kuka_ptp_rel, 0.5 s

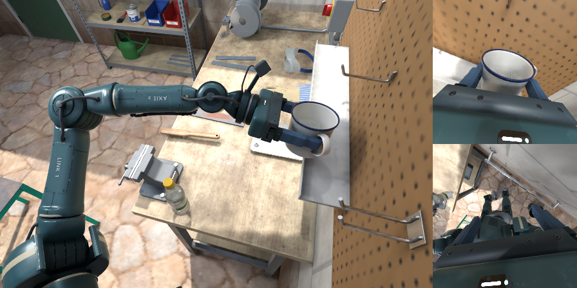R joints 166 33 -114 87 -28 115 -125, 283 -169 535, 0 0 -100, 0 -100 0, 110. L joints 137 47 -127 90 -12 18 -35, 614 151 472, 68 -71 -18, -67 -70 23, 82. Torso joints 463. Camera 326 -38 869, 22 53 -82, 87 -48 -8

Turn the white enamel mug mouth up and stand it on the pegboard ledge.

R: PTP_REL {A1 0.03, A2 -0.08, A3 0.03, A4 -0.02, A5 0.05, A6 -0.01, A7 0.06}
L: PTP_REL {A1 -1.27, A2 -4.01, A3 -0.84, A4 0.81, A5 -5.25, A6 -7.24, A7 -4.61}
L: GRIP(72.0)
